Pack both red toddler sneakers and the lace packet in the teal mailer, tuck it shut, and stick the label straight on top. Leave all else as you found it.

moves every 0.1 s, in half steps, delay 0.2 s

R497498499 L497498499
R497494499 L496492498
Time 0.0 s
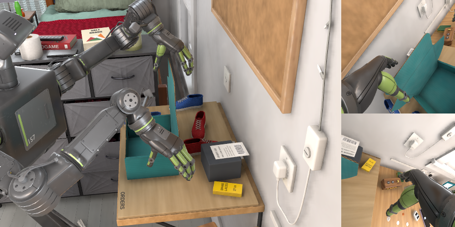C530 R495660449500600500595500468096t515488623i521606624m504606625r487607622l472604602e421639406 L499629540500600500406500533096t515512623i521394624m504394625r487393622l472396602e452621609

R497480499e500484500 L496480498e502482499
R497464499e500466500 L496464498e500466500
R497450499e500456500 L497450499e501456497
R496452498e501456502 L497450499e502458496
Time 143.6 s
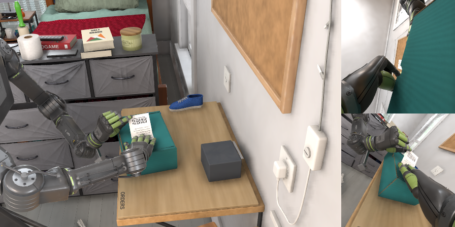C530 R468698501504593536500464593030t556604574i527644596m505655600r483646597l460624585e408648420 L458671533585468541497575566000t516463624i518453624m506455563r490457556l478459551e370688590

hold
Rt500499500m499496505r499497503
Ri500496505r499496505l499501499
R496514500t501499501m499495506
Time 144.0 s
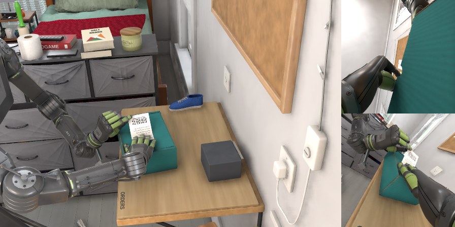C530 R468699501504593538500462593032t556604574i527646593m505657597r483648594l460624585e407650420 L458671533585468541497576565000t517464624i518453624m506455563r490457556l478459551e370688590

Ri500495506m499494507 L498498501501498502500t501495498i500505498
Rt503499500i500495506m499493508r499495506 L500498500504496507500t501500500i500501500
Rt500501500i500494506 L500498500506492510500t500502500i500498500
Ri500494507m499493508r500495506 L500498500509486511500t500504500i500495500
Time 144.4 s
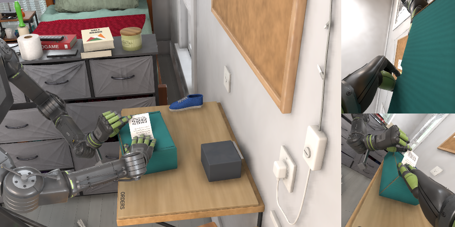C530 R468699501504592538500462592032t556603575i527645594m504656598r482647595l460624583e407650420 L458671533585468541496575566000t516464624i518453624m506455563r490457556l478459551e369688590

Rm499492509r500495506 L500498500510484513500t500511500i499484501m500501503r500501502l500501501
Rt500500501m500492509 L502500499512482516500t499516500i498480501m500501507r500500504l501503503
Rt499500500i500494507m500492509r500494506 L500500500513482515500t499516500m500500505r500501504l500502505
Rt501500500m500492509 L501502502512482514500t499512500i498492500m500500503
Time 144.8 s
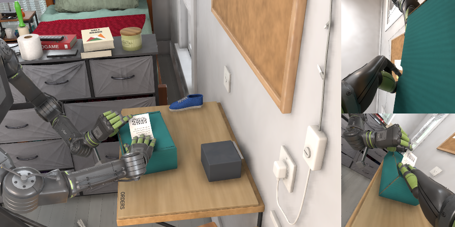C530 R468699501505592539500461592031t556604574i526645596m504655600r482646596l460625583e407651420 L458671533584473548482570570008t516472624i517443625m506456564r490458557l478459552e367689589

Rt497501500m500491509r500495505 L502504503511482512500t498507500m500500502r500503504l500500502
Rt495502500i501495506r500495505 L501504502511482512500t496504500m500500502r500502504l501500502
Rt497501500m499491509 L501504502510484510500m500500502r500501504
Rt501500500i500494506 L499504503508486509500t495501500m500500502l500500502
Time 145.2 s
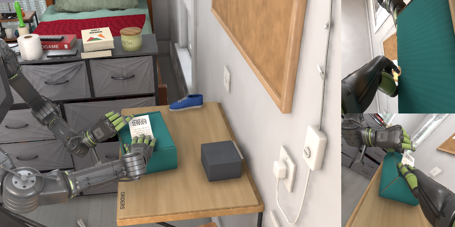C530 R468699501505592539500461592030t556604575i527644596m504654601r482645597l460625583e407651420 L459672533579477557466560572026t518484624i515431625m506456569r490460562l478461556e364691585

Ri500492507m499491510r500495506 L498502505506490506500t495499500m500500502r500500502l500500502
Ri500493506r500494506 L496500509t495499500m500500502
Ri500494506r500495506 L494498515t496499500m500500502
Ri500494506 L494496517m500500502l500500501
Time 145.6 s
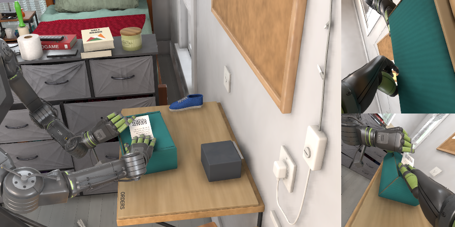C530 R468699501504592539500461592029t556604575i527643597m504654601r482645597l460625583e407651420 L460673534575478562456554572024t516482624i515430625m506456572r490460566l479461559e363693581

Ri500493507 L495496519t495502500m500500502
Ri500494507r500495505 L495500516t501496500
Ri501493507m500491509 L496500514t502494500
Ri501494506
